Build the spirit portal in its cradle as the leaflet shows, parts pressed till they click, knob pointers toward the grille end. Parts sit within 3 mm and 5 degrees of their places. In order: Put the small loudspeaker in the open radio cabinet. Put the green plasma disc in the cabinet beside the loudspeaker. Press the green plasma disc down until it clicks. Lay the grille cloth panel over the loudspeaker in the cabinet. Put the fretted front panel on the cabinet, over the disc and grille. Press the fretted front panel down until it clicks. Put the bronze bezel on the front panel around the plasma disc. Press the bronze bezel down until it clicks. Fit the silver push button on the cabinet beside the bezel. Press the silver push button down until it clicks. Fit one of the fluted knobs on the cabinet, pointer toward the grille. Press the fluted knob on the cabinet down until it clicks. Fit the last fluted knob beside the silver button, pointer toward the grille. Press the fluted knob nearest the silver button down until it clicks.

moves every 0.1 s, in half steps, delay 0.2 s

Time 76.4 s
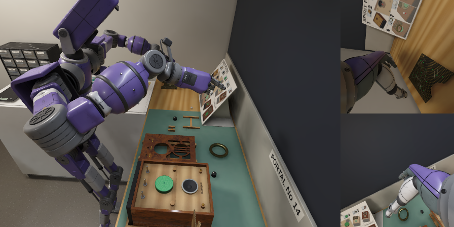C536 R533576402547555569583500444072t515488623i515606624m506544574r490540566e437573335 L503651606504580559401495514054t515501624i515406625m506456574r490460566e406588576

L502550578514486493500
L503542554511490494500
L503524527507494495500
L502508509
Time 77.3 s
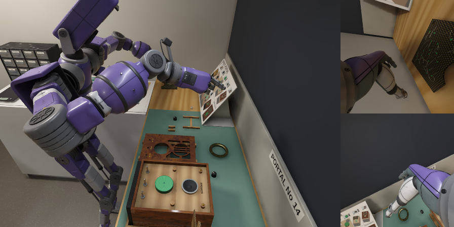C536 R533576402547555569583500444072t515488623i515606624m506544574r490540566e437573335 L504663627501572569400500502054t515501624i515406625m506456574r490460566e416591575

L500498500
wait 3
L500526502
L500552502
L500560502502500502500
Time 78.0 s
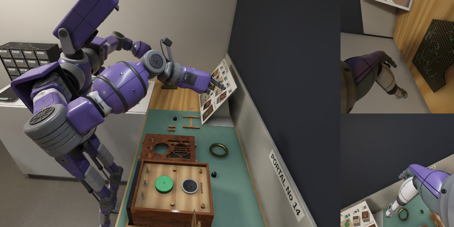C536 R533576402547555569583500444072t515488623i515606624m506544574r490540566e437573335 L504662627502572569400500502054t515501624i515406625m506456574r490460566e416591575

L500550502
L500540500e528510493
L498534500
L502528500
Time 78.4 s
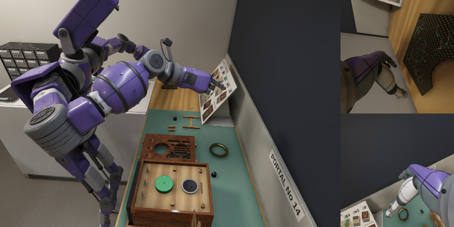C536 R533576402547555569583500444072t515488623i515606624m506544574r490540566e437573335 L503674628501572570400499502054t515501624i515406625m506456574r490460566e422594574

L498530500
L500518500
hold
hold
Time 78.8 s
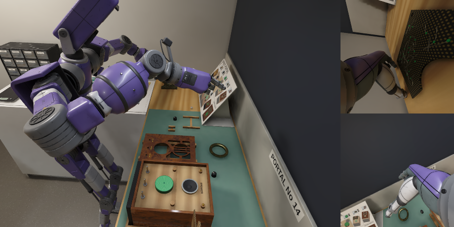C536 R533576402547555569583500444072t515488623i515606624m506544574r490540566e437573335 L503680628501572570400499502054t515501624i515406625m506456574r490460566e426596572

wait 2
L500502500
L500504500
L500504500
L500506488
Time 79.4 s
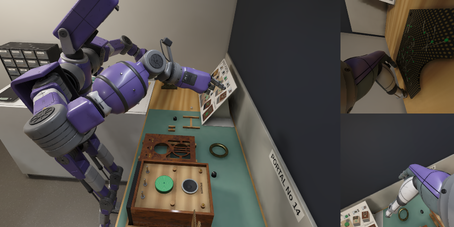C536 R533576402547555569583500444072t515488623i515606624m506544574r490540566e437573335 L503681628501572570400499502054t515501624i515406625m506456574r490460566e427597572

L499506465
L499506445500500500500
L499506436i502501500
L499504436
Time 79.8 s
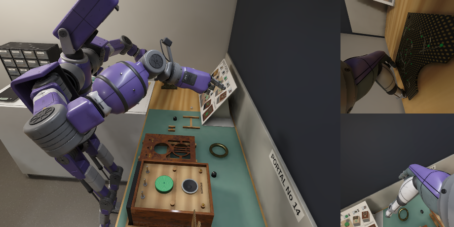C536 R533576402547555569583500444072t515488623i515606624m506544574r490540566e437573335 L503681625501572570400500501055t514501624i514405625m506456574r490460566e426597572

L499504436t503500501
L499504436i503501501
L499506436t504500501
L499506436
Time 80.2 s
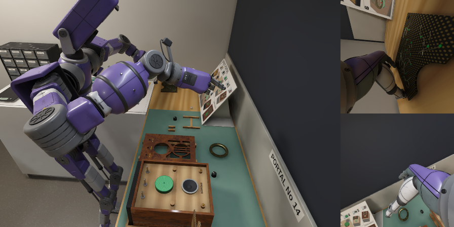C536 R533576402547555570583500444072t515488623i515606624m506544574r490540566e437573335 L503681612501571570400500501055t513501624i514406625m506456574r490460566e423596573

L499506434t503499500i502503500
L499506436t502490501i501511501m500500498r500500498
L499506434t502480501i502521501m500500497r500500497
L499506434t503477500i503522500m500500497r500500497
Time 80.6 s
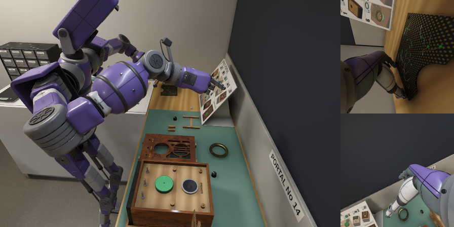C536 R533576402547555569583500444072t515488623i515606624m506544574r490540566e437573335 L503681598501571570400500501054t513501625i514407625m506456574r490460566e423596573

L497506434t503489499i502510500m500500497r500500497
L497506434t503502500i502498500m500500497r500500497
L497508436t502515500i501485500m500500497r500500497
L499506436t502517500i501484500m500500497
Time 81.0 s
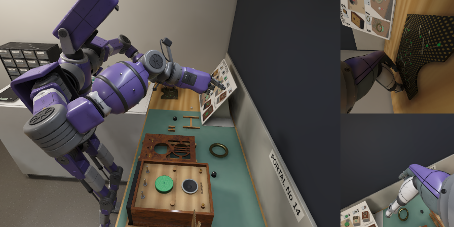C536 R533576402547555569583500444072t515488623i515606624m506544574r490540566e437573335 L503681585501571570400501501026t513481625i514424626m506456570r490460562e425596573

L499506434m500500499r500499500
L499504434m500500502r500499502
L499504436
L499504434m500500503r500500503
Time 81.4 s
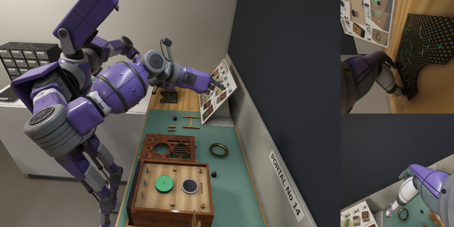C536 R533576402547555569583500444072t515488623i515606624m506544574r490540566e437573335 L503681574501571570400500501050t513497625i514408626m506456568r490460560e428598572

L497504436t502496500i501504500r500501501
L497504436t502494501i501506501m500500499r500500499
L499504434m500500497r500500497
L499504436t502499500i501501500
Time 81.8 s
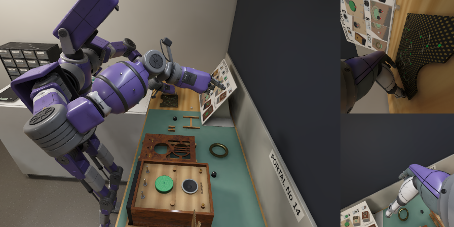C536 R533576402547555569583500444072t515488623i515606624m506544574r490540566e437573335 L503681561501571570400500501052t513499625i514408626m506456571r490459563e433601569

L497506436i502499500
L497504436t503502500i502498500
L499504434t503503500i502498500m500500501r500500501
L499504445m500500502r500500502
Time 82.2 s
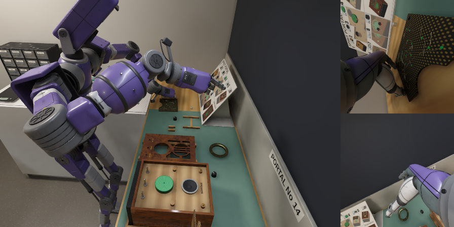C536 R533576402547555569583500444072t515488623i515606624m506544574r490540566e437573335 L502681549501571570400500501047t512495625i513411626m506456568r490459560e439604566

L499506455i501499500
L498504469m500500502r500500502
Lt502501500i501499500m500500502
hold
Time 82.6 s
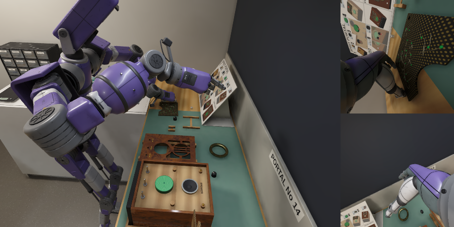C536 R533576402547555569583500444072t515488623i515606624m506544574r490540566e437573335 L502681538501571570400500501050t513498625i514408626m506456570r490459562e445608562

Lr500500501
Lm500500501
R497504516493494496500t500505501i500495501 L498494498
R489508543482484488500t500511502i500490502 L498478498i502499500m500500501r500500501
R479516573473478482500t500512501i500488501 L502460502494500499500t501501500i501499500m500500502r500501502
